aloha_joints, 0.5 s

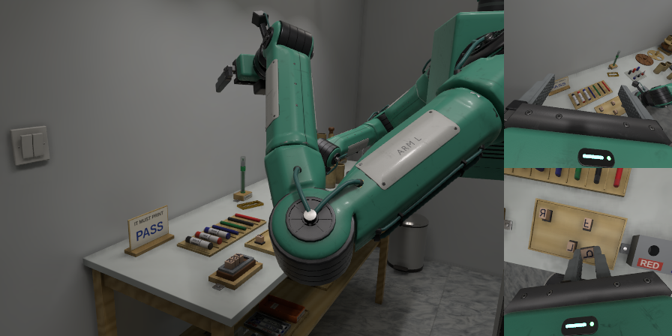R joints 38 55 -70 122 -147 72 62, 486 -235 942, 39 5 -92, 10 -99 -1, 20. L joints 49 37 -32 131 -124 69 16, 555 80 1336, 62 -68 -39, -76 -65 -6, 110. Torso joints 815. Camera 263 947 1377, 29 -93 -24, -95 -30 1
[0.854, 0.650, -0.559, 2.287, -2.167, 1.206, 0.286, 1.00, 0.655, 0.955, -1.224, 2.125, -2.570, 1.262, 1.080, 0.18, 0.815]

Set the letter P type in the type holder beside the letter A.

[0.856, 0.650, -0.558, 2.288, -2.166, 1.207, 0.287, 1.00, 0.806, 0.772, -1.298, 1.995, -2.383, 1.175, 0.577, 0.14, 0.815]
